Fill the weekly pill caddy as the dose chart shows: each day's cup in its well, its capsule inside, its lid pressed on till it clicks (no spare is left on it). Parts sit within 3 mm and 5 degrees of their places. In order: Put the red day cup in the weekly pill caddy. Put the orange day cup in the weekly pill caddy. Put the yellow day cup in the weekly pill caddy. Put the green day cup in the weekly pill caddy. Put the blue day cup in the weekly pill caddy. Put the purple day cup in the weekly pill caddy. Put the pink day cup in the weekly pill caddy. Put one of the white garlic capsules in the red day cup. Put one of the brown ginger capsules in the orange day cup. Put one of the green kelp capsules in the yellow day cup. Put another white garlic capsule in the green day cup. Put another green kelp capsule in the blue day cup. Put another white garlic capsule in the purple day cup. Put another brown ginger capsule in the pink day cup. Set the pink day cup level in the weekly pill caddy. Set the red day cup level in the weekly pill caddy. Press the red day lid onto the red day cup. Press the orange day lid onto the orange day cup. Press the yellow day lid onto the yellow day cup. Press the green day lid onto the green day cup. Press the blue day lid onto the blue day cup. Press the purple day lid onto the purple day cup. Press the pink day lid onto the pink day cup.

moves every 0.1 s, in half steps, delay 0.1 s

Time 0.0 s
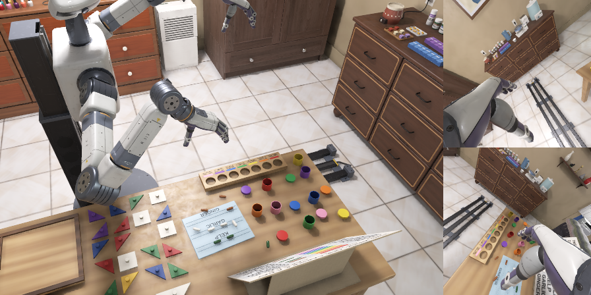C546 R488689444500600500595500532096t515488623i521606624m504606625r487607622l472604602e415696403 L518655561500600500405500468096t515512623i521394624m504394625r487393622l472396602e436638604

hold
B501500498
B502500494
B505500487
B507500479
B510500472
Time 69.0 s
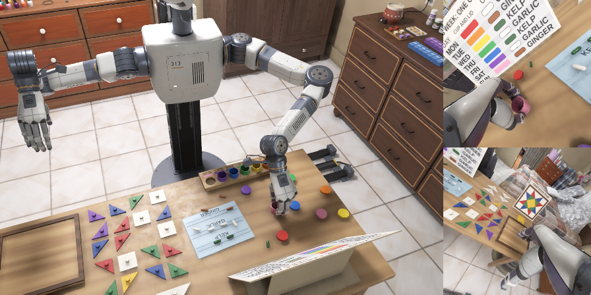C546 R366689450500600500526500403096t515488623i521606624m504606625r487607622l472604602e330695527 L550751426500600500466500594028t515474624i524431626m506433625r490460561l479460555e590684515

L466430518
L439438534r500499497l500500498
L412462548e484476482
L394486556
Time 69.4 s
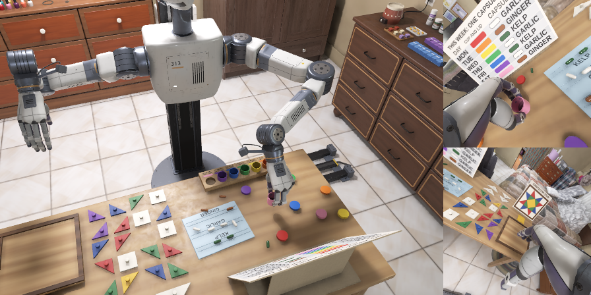C546 R366689450500600500526500403096t515488623i521606624m504606625r487607622l472604602e330695527 L542739430500600500466500594028t515474624i524431625m506433625r490460558l479460553e590679514

L390498558r500499499l500499498
L389500560
L389500560
L391500559r499499499
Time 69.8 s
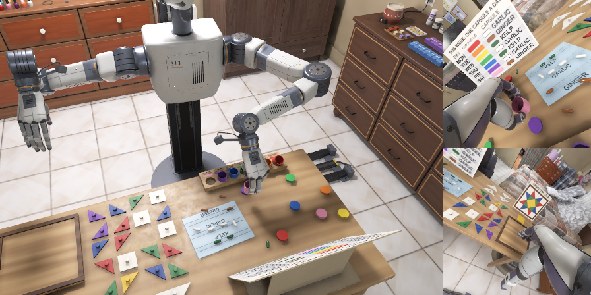C546 R366689450500600500526500403096t515488623i521606624m504606625r487607622l472604602e330695527 L521738441500600500466500594028t515474624i524431625m506433625r490459557l478459551e583679506

L396502555
L403504551
L417506544
L434512537
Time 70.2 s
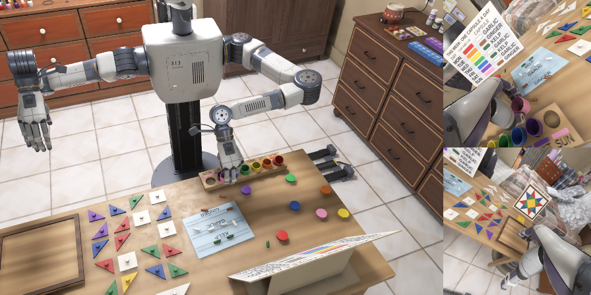C546 R366689450500600500526500403096t515488623i521606624m504606625r487607622l472604602e330695527 L502739451500600500466500594028t515474624i524431625m506433625r490458556l478459551e572680496

L451520528
L468528517
L486528507
L496520502
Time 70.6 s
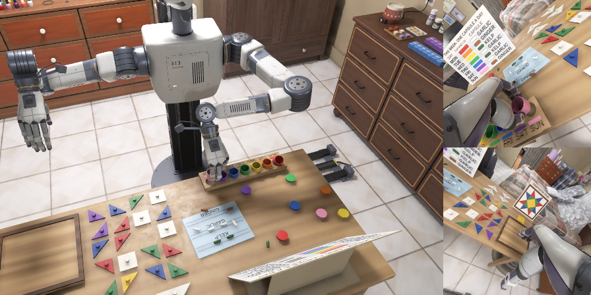C546 R366689450500600500526500403096t515488623i521606624m504606625r487607622l472604602e330695527 L493743455500600500466500594028t515474624i524431625m506433625r490458556l478459551e566683492

hold
hold
hold
hold
L500504500
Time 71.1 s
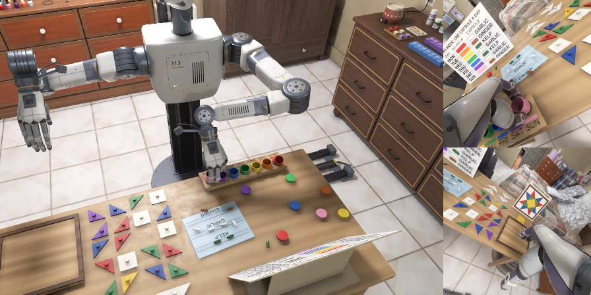C546 R366689450500600500526500403096t515488623i521606624m504606625r487607622l472604602e330695527 L493744455500600500466500594028t515474624i524431625m506433625r490458556l478459551e566684492

L498508501
L499512503
L498512501
L500514500
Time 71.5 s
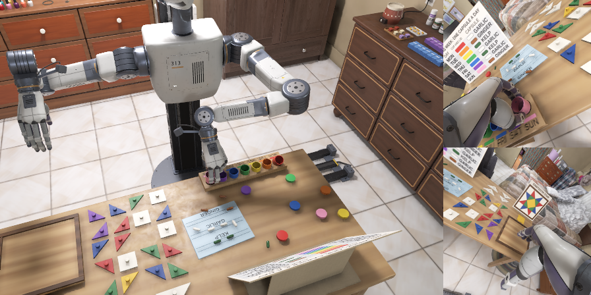C546 R366689450500600500526500403096t515488623i521606624m504606625r487607622l472604602e330695527 L492746456500600500466500594028t515474624i524431625m506433625r490458556l478459551e566685492

L500514500
L500512500
L500512500
L500512500
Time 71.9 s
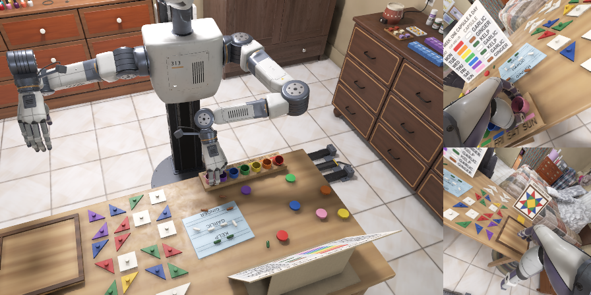C546 R366689450500600500526500403096t515488623i521606624m504606625r487607622l472604602e330695527 L492749455500600500466500594027t515474624i524431625m506433625r490458556l478459551e565686492

L500512500
L500508500
hold
hold
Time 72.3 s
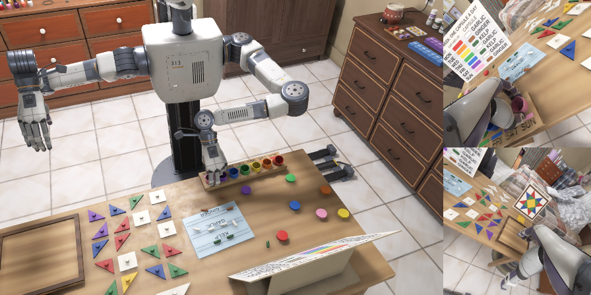C546 R366689450500600500526500403096t515488623i521606624m504606625r487607622l472604602e330695527 L492750455500600500466500594027t515474624i524431625m506433625r490458556l478459551e565687492

L500500500
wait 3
Lt503480495i498512497m500508498r500499500
L500502500t501492498i499505499m500503499
L500504500t500501500i500499500m500499500r500501500
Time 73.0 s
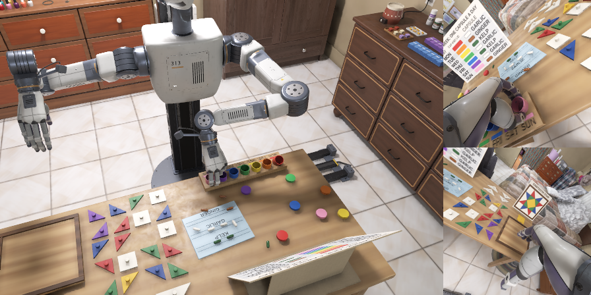C546 R366689450500600500526500403096t515488623i521606624m504606625r487607622l472604602e330695527 L492750455500600500466500594028t515475624i524431625m506433625r490457556l478459551e565687492

Lt500503500i500497500m500497500r500501500
Lt500504500i500495500m500496500
Lt500508500i500492500m500491500r500500503l500500502
Lt500509500i500491500r500501504l500501503
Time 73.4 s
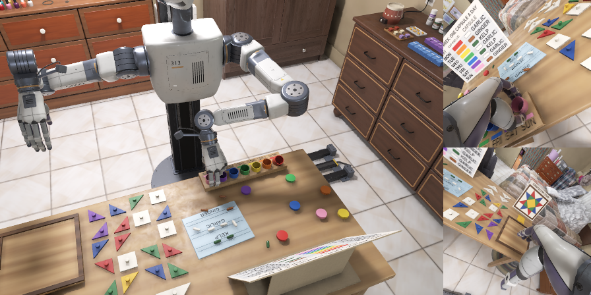C546 R366689450500600500526500403096t515488623i521606624m504606625r487607622l472604602e330695527 L492750455500600500466500594037t515478624i524426625m506427625r490458557l478459551e565687492

Lt500509500i500492500m500496500r500503504l501502506
L501504502t500507500i500499500m500498500r500501506l500501504
Li500503500l500500502
L501502502t501502501i500500501r500499504l501500503
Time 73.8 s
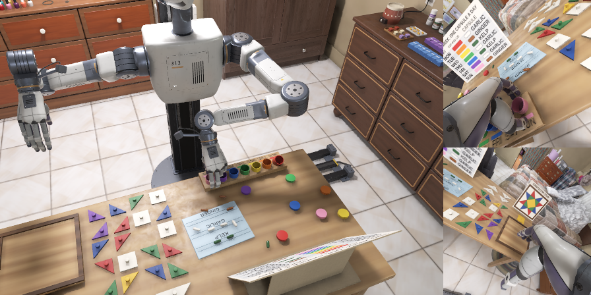C546 R366689450500600500526500403096t515488623i521606624m504606625r487607622l472604602e330695527 L492750455500600500466500594049t515486624i524421625m506423625r490460564l478460557e565687492

L500488500t501493500i500501500m500502500
L500472500t501486499i499504499m500505499r500499498l501500500
L500456500t501480497i499508499m500509499r500500497l500500497
L500452500t499504501i500501500m500498501r500500501l500501501
